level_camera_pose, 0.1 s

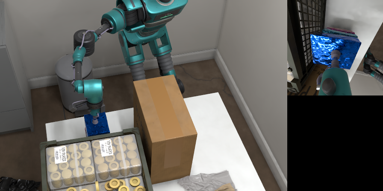R -192 1385 1050, -5 98 -17, -58 11 81, 0. Camera 1558, 1 76 66, 100 -1 0
R452846512495598483442511581000

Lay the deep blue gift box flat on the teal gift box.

R452848513495598483443511581000
